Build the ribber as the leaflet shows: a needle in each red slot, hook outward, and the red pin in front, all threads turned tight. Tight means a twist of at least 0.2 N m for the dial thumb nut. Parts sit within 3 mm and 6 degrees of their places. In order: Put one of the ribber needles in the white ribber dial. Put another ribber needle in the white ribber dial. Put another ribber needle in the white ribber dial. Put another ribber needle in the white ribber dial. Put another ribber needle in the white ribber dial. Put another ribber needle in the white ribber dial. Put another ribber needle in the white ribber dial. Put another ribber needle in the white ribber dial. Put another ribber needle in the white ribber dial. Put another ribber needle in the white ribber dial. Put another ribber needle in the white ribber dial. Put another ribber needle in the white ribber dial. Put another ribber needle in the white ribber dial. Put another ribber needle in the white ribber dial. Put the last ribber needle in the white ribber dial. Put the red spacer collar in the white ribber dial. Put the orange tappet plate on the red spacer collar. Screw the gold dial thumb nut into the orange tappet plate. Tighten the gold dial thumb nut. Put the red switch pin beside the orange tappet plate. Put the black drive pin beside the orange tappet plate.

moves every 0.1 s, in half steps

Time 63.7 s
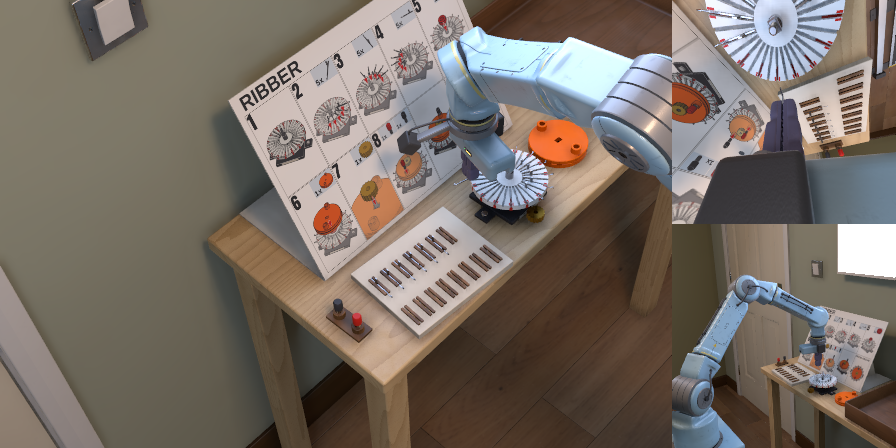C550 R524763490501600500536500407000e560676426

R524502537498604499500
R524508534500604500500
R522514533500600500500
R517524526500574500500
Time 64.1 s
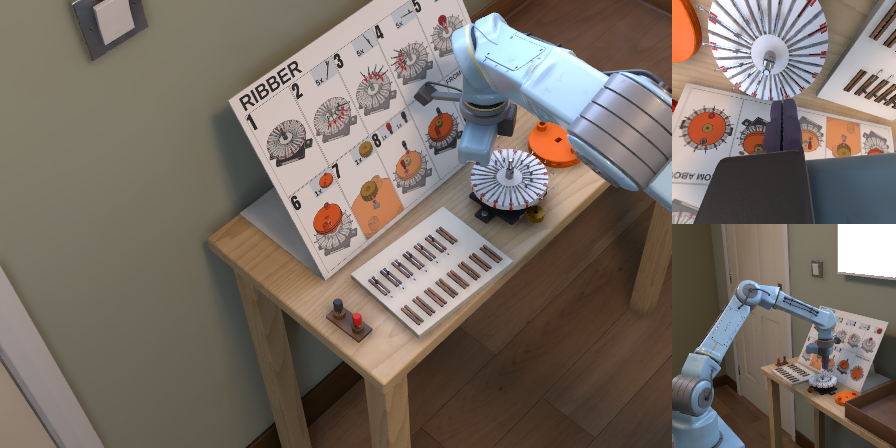C550 R529765498501600499461499408000e554682427

R511530519500540500500
R507522508500516500500
hold
hold
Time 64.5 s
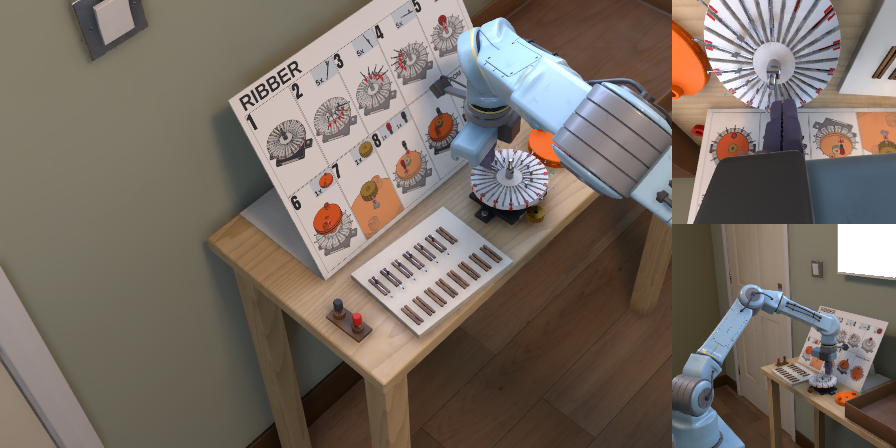C550 R531769500501600499444499417000e552686429

R500500500500500500500
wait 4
R500502500
R500504503501502498500
R500506503
R500506500
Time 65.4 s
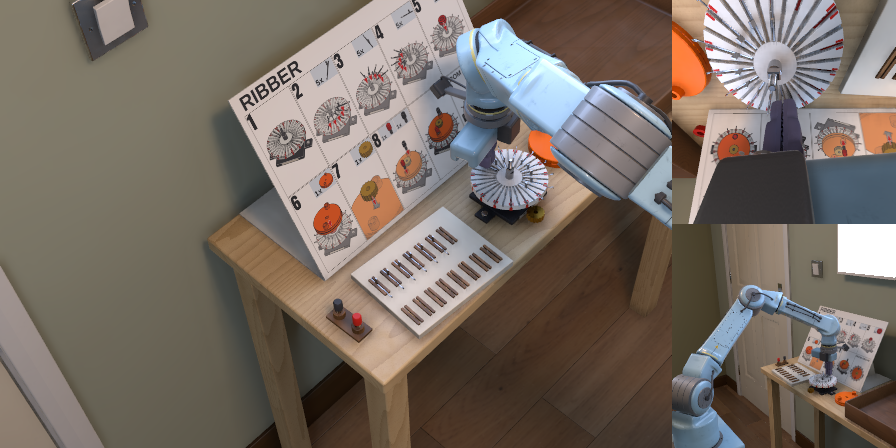C550 R531770501501600499443500418000e551687429

R500506500
R500506500
hold
hold
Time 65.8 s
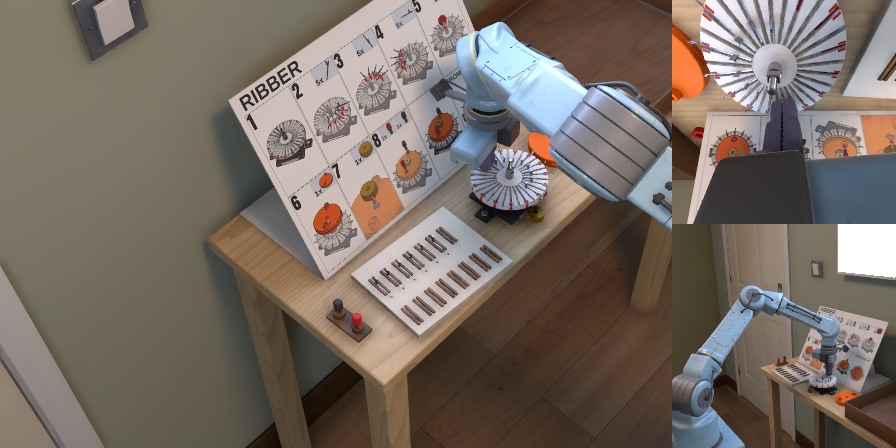C550 R531771501501600499443500418000e551687429

R500500500500500500510
R500500500500500500506
hold
hold
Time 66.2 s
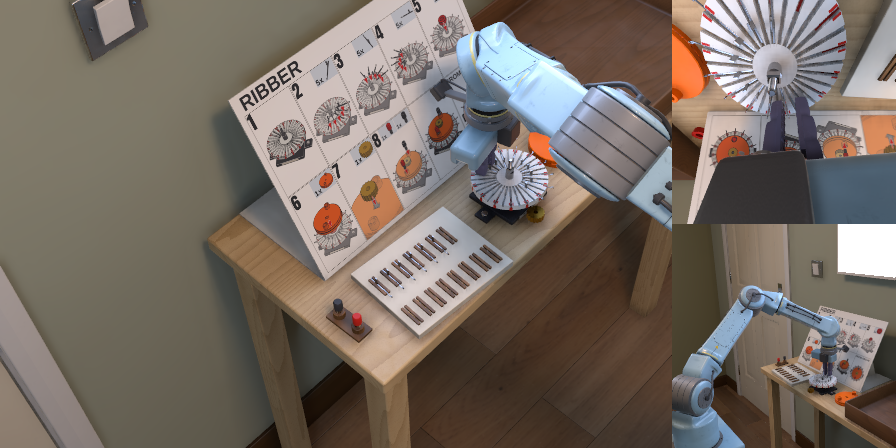C550 R531771501501600499443500418012e551687429

hold
R499492504
R498484503500496500500
R495472496502474501500
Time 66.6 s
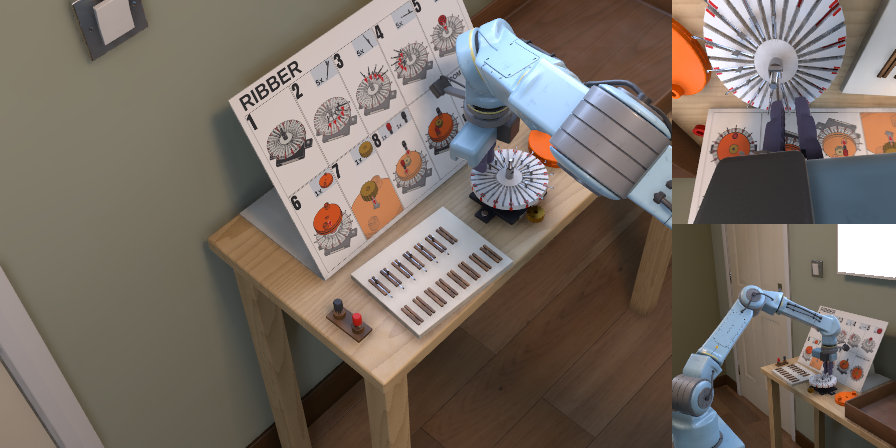C550 R531770501501600499444500417012e552687429

R490466487502448501500
R483470474500424500500
R473482463500410500500
R469492458500404500500
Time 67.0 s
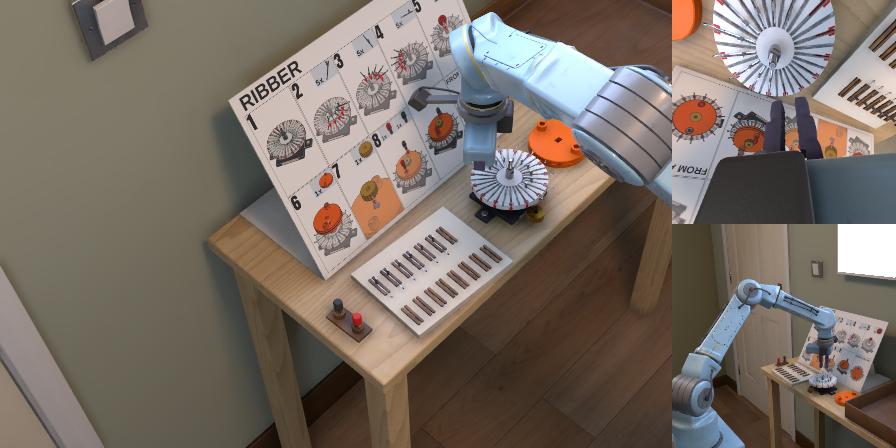C550 R527763496501600500493500400012e557679427

R468498457500402500500
R468500457500402500500
R469498455500402500500
R471498456500404500500
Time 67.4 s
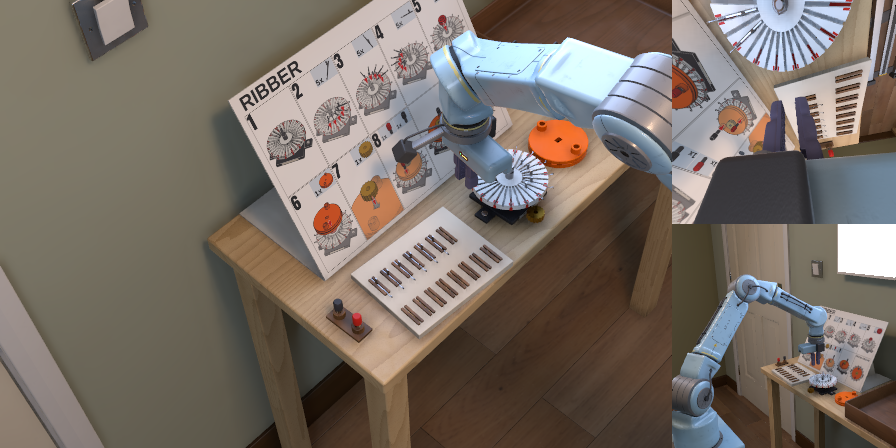C550 R520763487500600500562500422012e561674426

R469500458500404500500
R468500457500402500500
R469502455500404500500
R471508456500404500500
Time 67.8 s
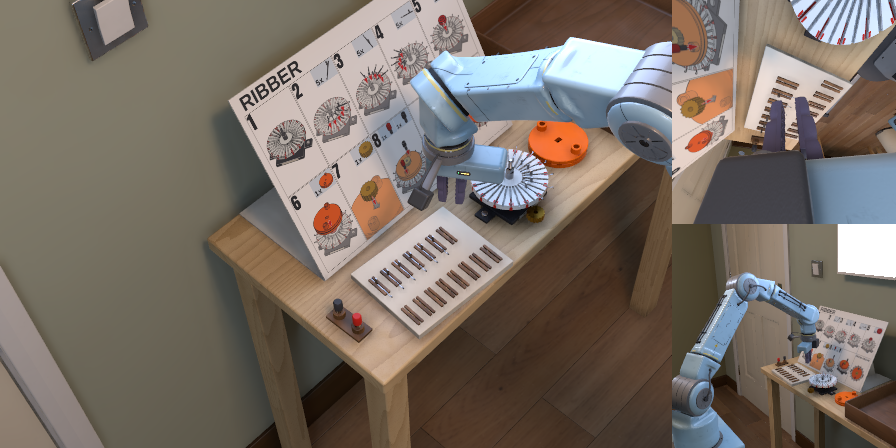C550 R514763479500600500596500474012e564672427

R473516461501402498500
R481532475501404498500
R490544487500408500500
R497546495500436500500
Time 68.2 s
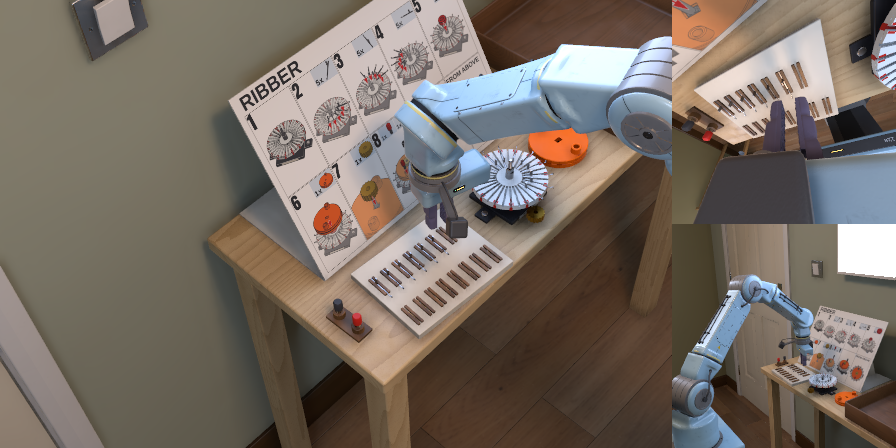C550 R509770471500600500586500551012e564673431

R498540496500466500500
R498524499
R500508500500498500500
hold
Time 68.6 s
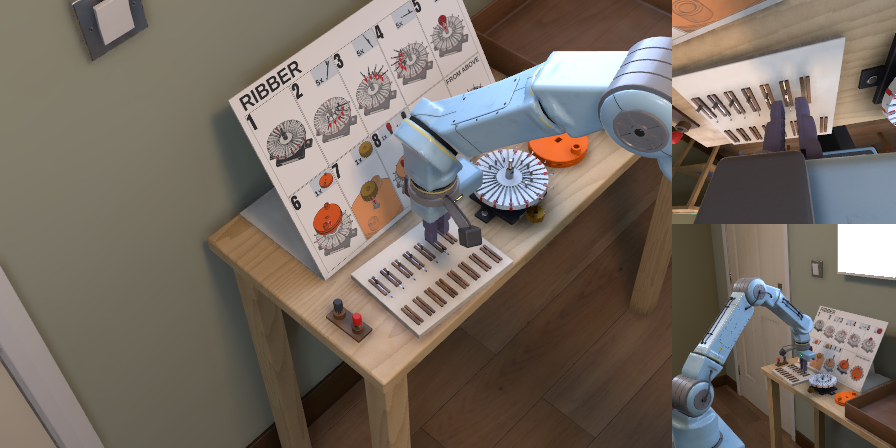C550 R509775471501600500577500564012e563676433

hold
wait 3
R502508501
R502516501
R503516502
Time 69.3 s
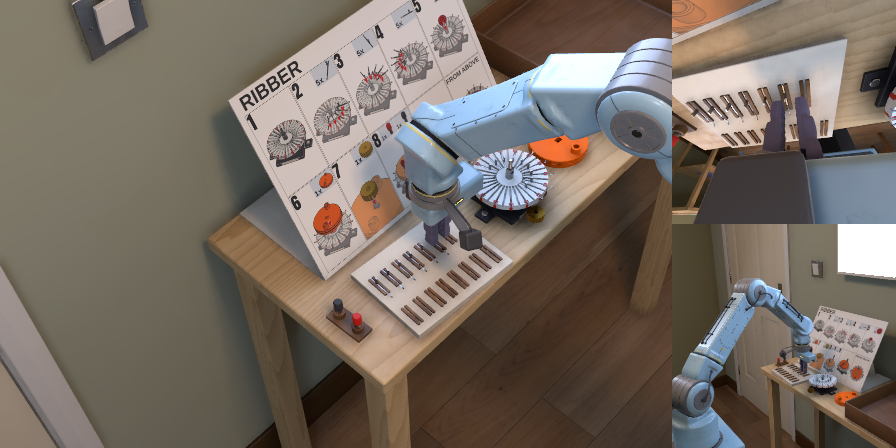C550 R509777471501600500577500564012e563676433

R503510502
hold
hold
R500500500500502500488
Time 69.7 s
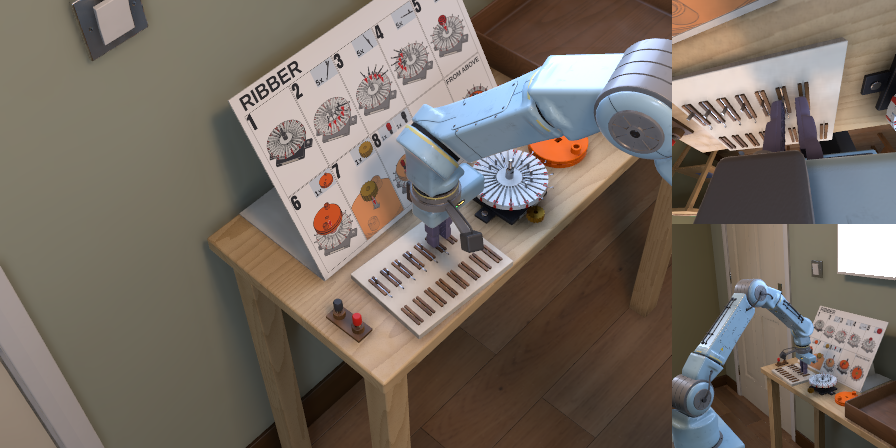C550 R510778471501600500577500564012e562677434

hold
hold
hold
hold
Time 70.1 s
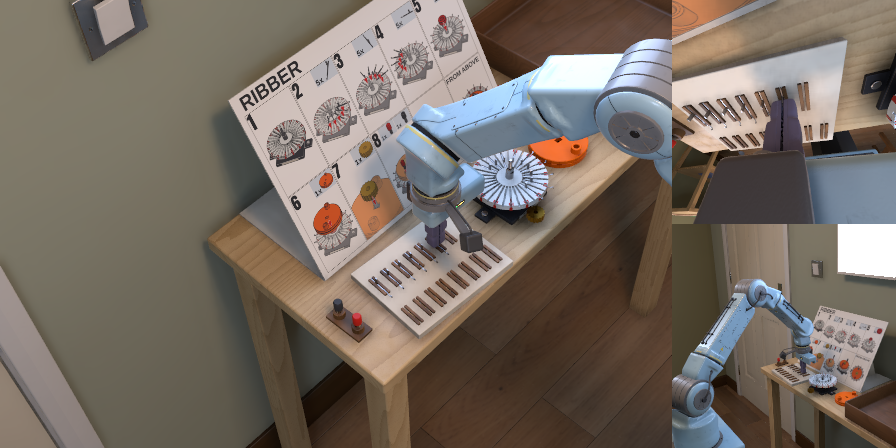C550 R510778471501600500577500563000e562677434

hold
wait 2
R500470500
R502444501500508500500
R503438505500542500500
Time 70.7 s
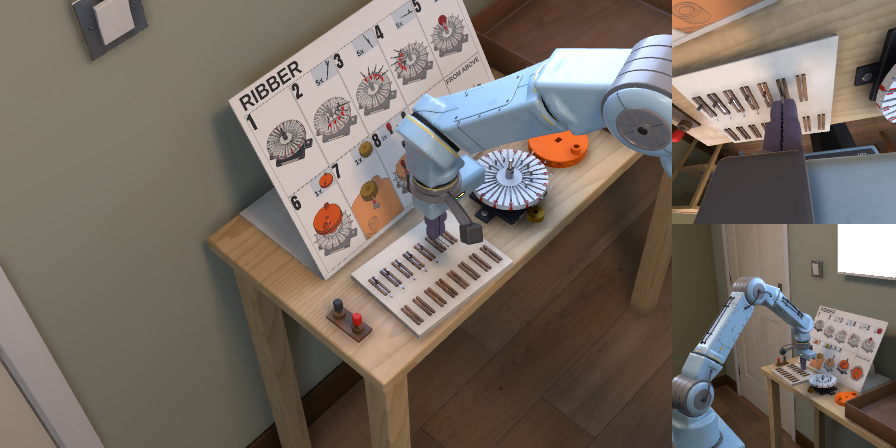C550 R510772472500600500579500562000e564674432

R507448511500580500500
R518462522500598500500
R527476534500604500500
R531492542499604502500
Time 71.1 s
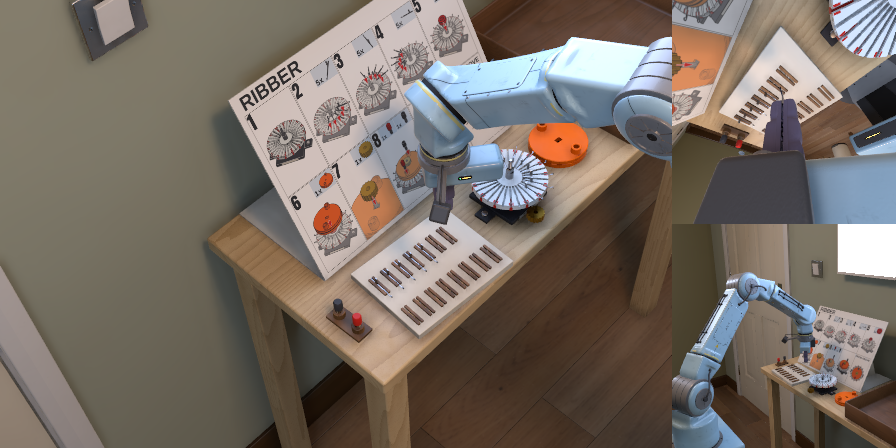C550 R513764476501600500600499498000e565671427

R532498543500604500500
R535500546500604500500
R532500543500602500500
R534500544500604500500
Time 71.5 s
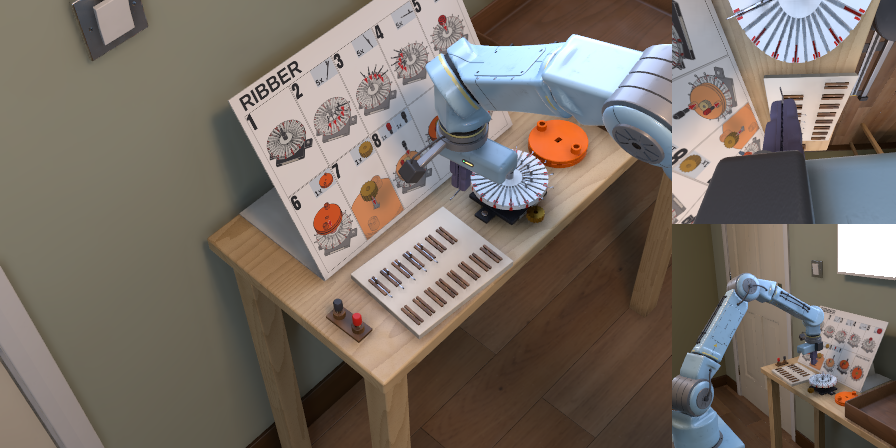C550 R521763486501600500570500429000e563673427

R532502543500604500500e476522499
R532506543500604500500
R532514540500600500500
R524526531500572500500
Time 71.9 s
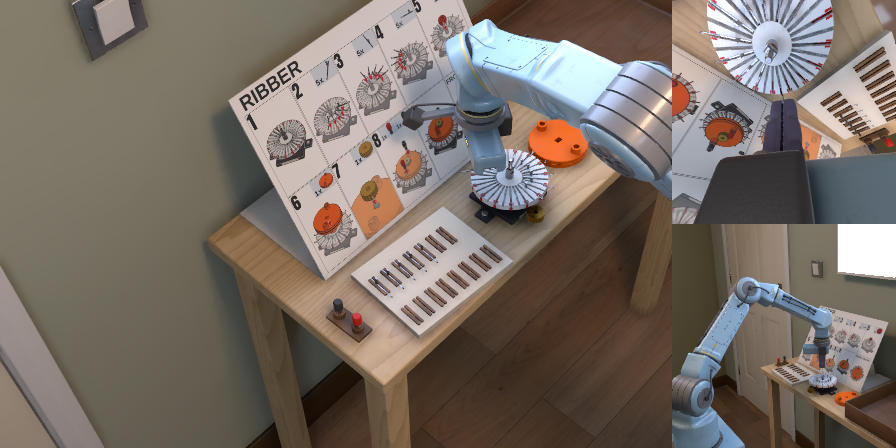C550 R528764495501600500500500400000e557679427

R514534518500540500500
R507524508500516500500
hold
hold
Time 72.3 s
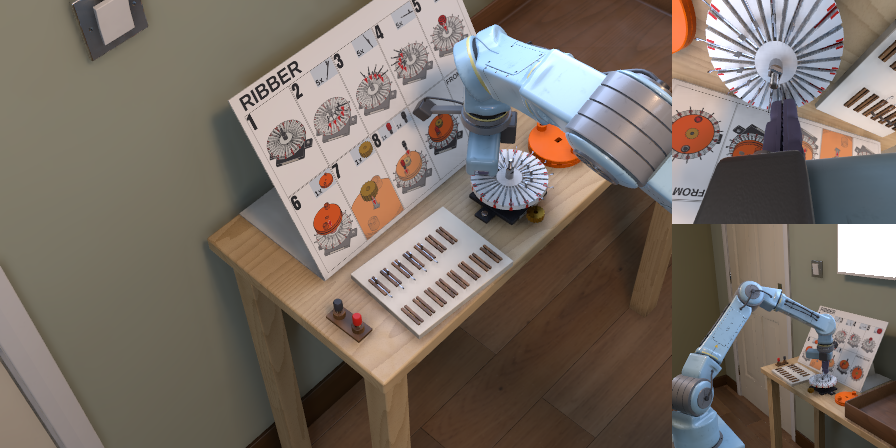C550 R530769497501600500482500402000e555682429

hold
hold
R500500500
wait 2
R498504499
R498506499
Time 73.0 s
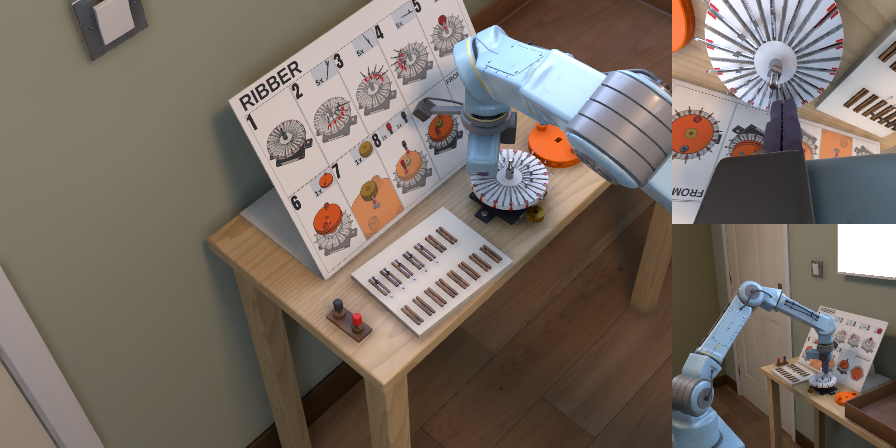C550 R529770497501600500483500402000e555682429

R498508499
R500508500500502500500
R499506502
R500504503
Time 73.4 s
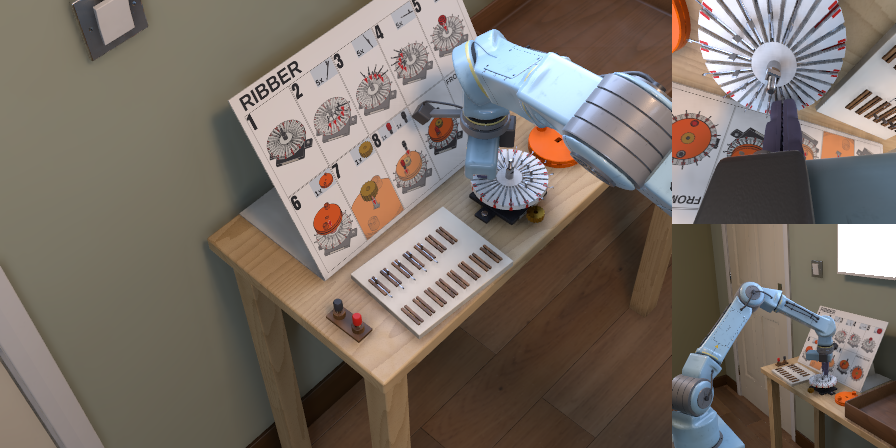C550 R529771497501600500482500402000e554683429

hold
R502502501
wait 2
R500502500500500500510
R500502500500500500506
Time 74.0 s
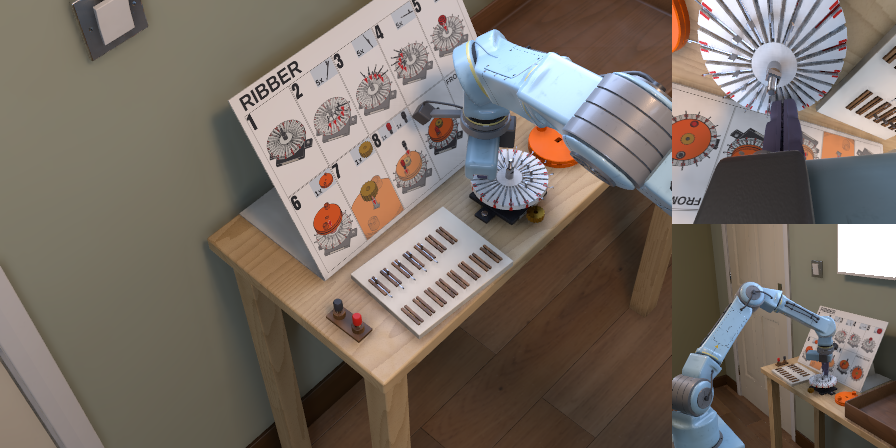C550 R529771497501600499482500402005e554683429

hold
hold
R499494502
R498488503
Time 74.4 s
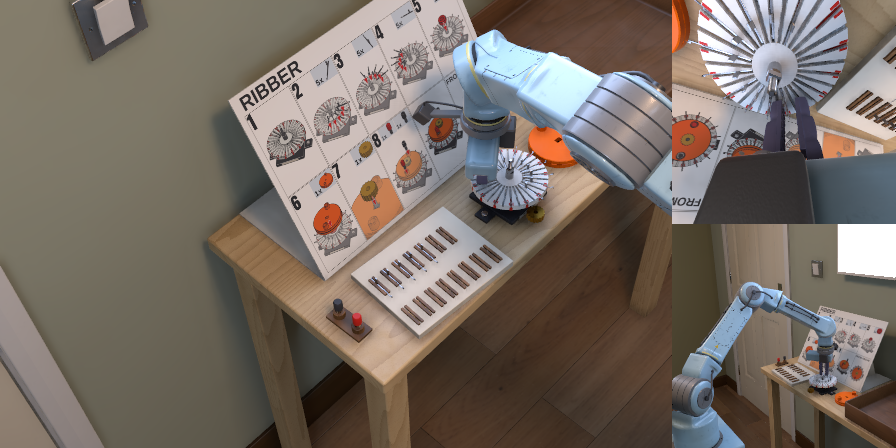C550 R529771497501600499482500402012e555683429

R494478498500486500500
R489468489500462500500
R480468474500438500500
R470480464500420500500
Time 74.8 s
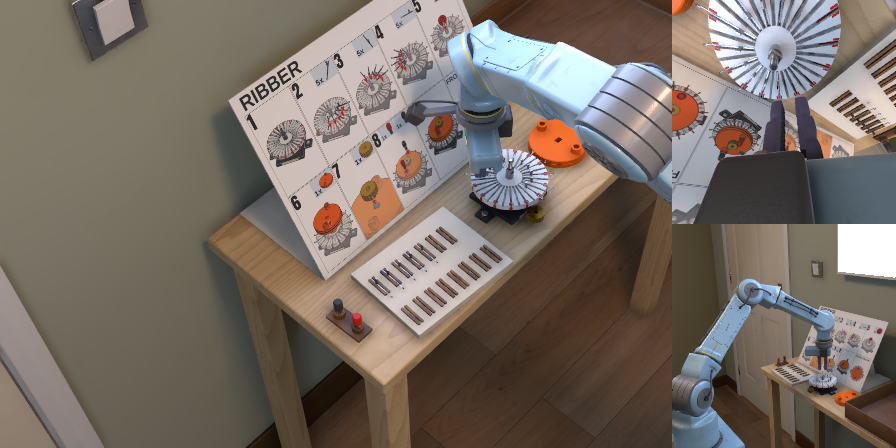C550 R527766496501600500501500400012e558679428

R463492456500408500500
R462496452500404500500
R463498450500404500500
R462500452502404501500
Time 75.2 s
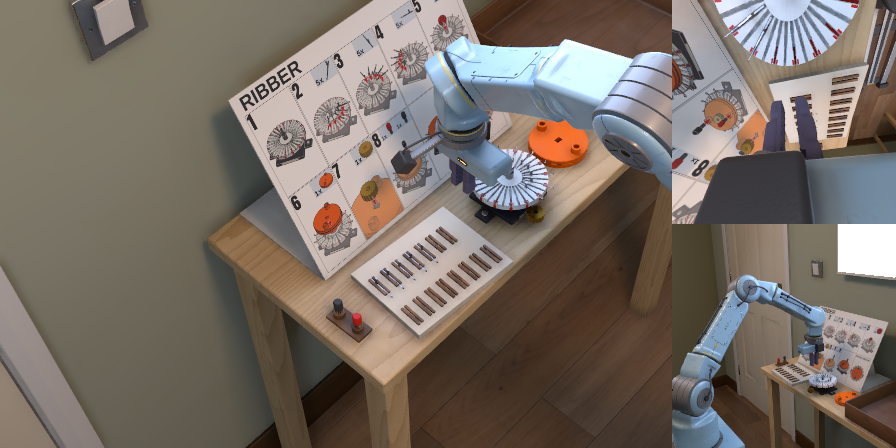C550 R518764485501600500571499429012e561675426

R463500453500406500500
R462500452500404500500
R462502452500404500500
R463506453500404500500
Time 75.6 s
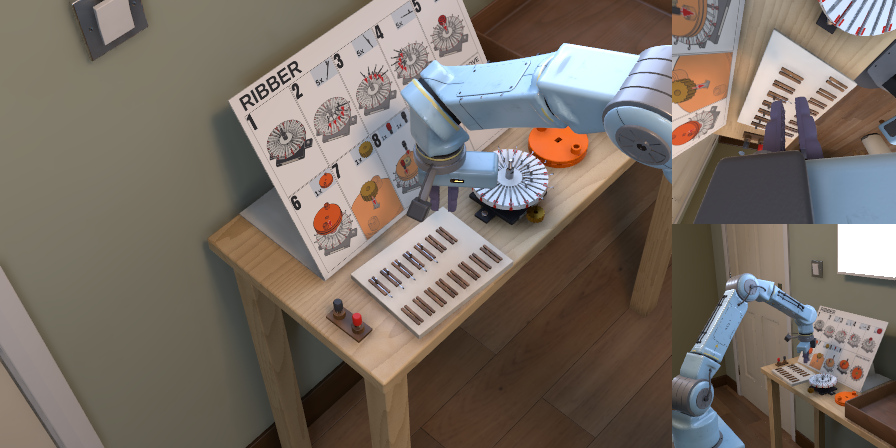C550 R510764474500600500600500494012e563673426

R468518460500404500500
R477534471500406500500
R486546482501424498500
R493546492500456500500
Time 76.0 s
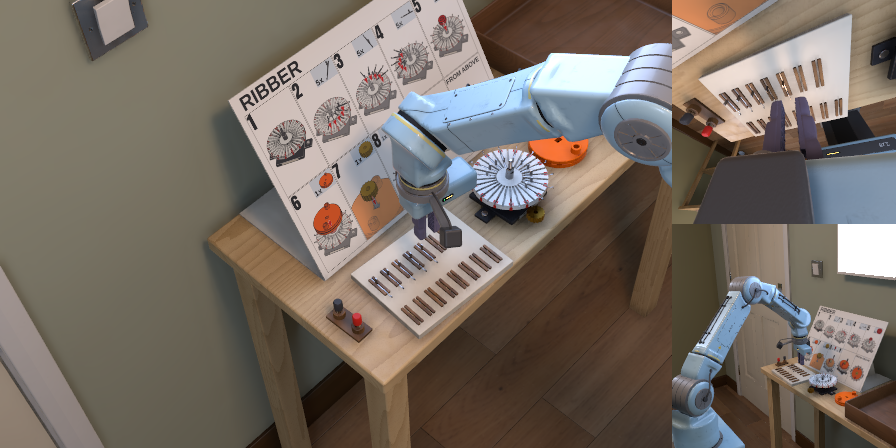C550 R505771468501600500582499557012e562675429

R498532499500482500500
R502516501500494500500
hold
hold
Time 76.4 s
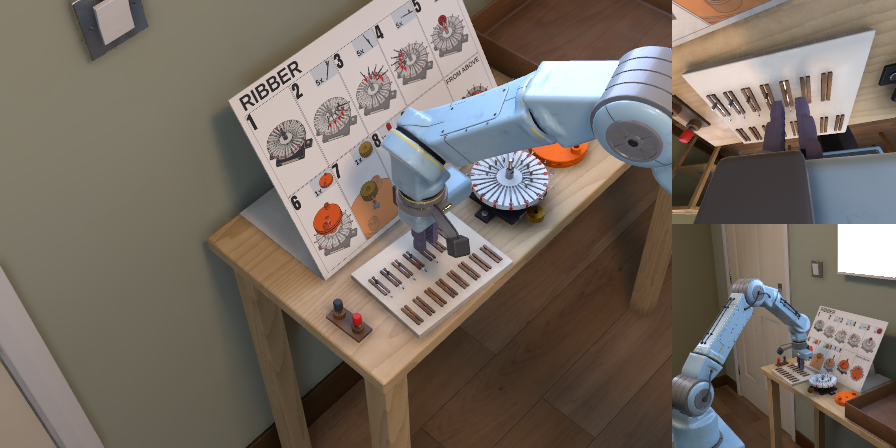C550 R505775467501600500577500564012e561677431

hold
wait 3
R502508501
R502514501
R502514501
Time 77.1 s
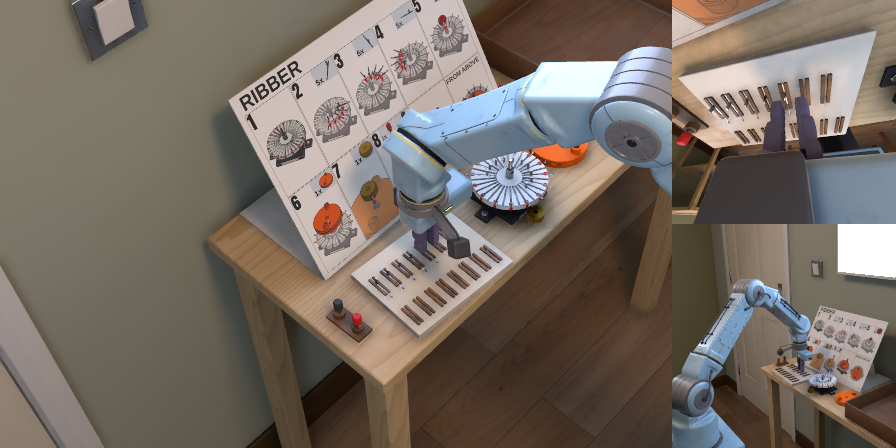C550 R505777468501600500577500564012e560677431

R503510502
hold
hold
R500500500500500500488
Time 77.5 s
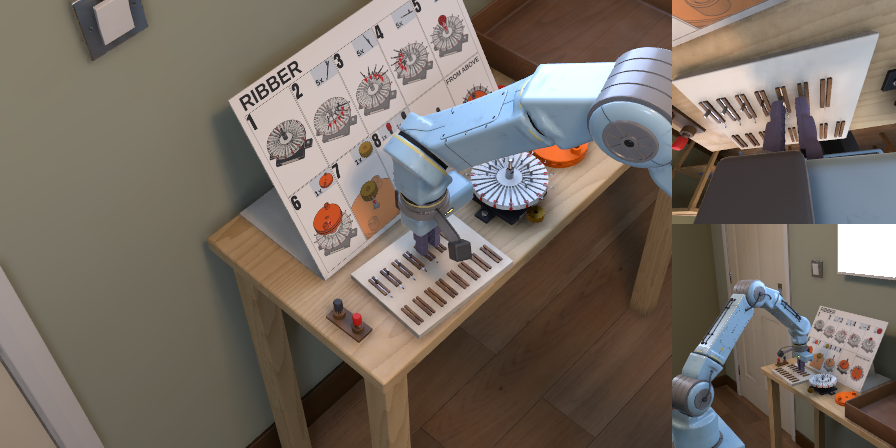C550 R506778468501600500577500564012e560678432

hold
hold
hold
hold
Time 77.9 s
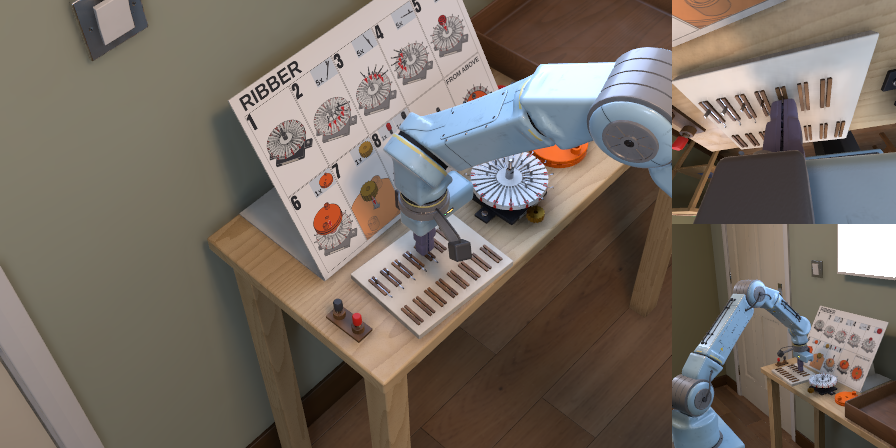C550 R506778468501600500577500564000e560678432

hold
hold
hold
R500470500500502500500
R502442501500510500500
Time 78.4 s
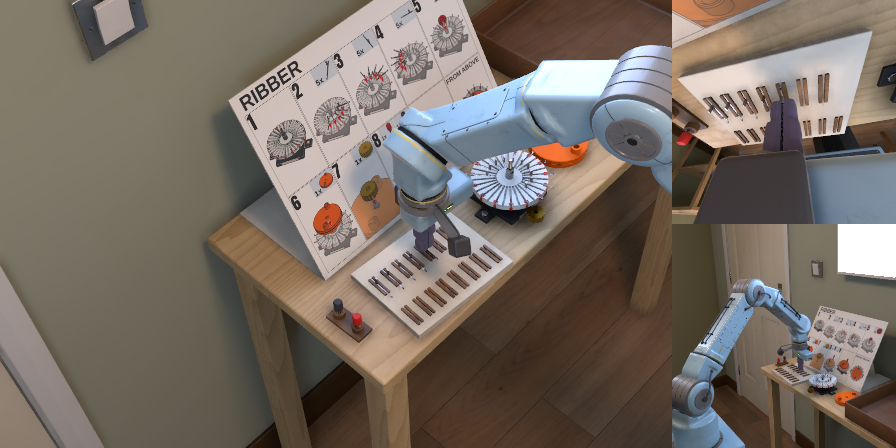C550 R505774468500600500578500563000e561677431

R508432509500544500500
R516444518500580500500
R529462531500598500500
R541482542500600500500
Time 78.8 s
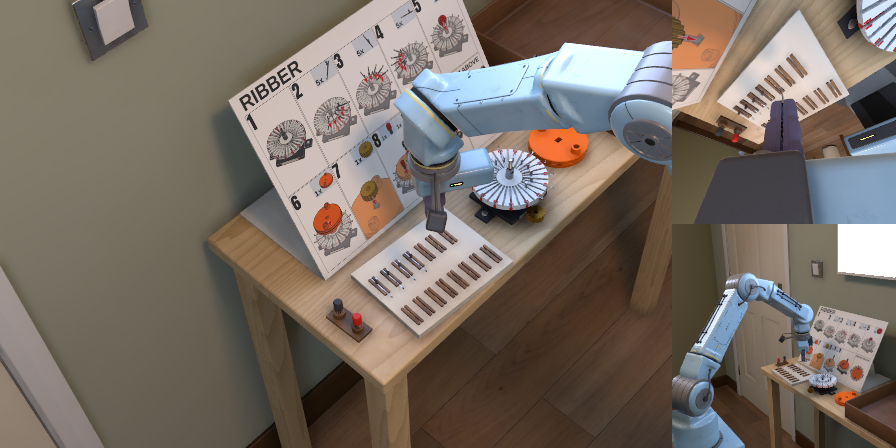C550 R510763473501600500600499508000e564672427

R547496550500602500500
R549500551500602500500
R549500551500602500500
R548502553500602500500
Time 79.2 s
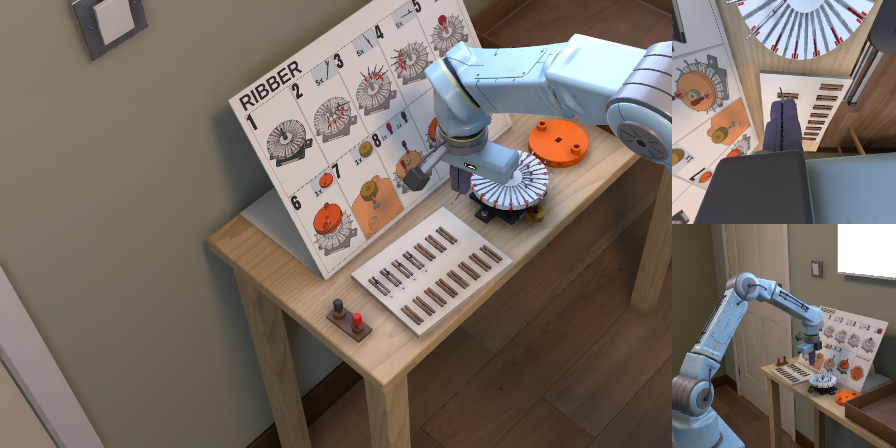C550 R519763483501600500583499444000e564672427

R547506550500602500500e483516502
R545514546498598499500
R531524532500568500500
R519532520500538500500
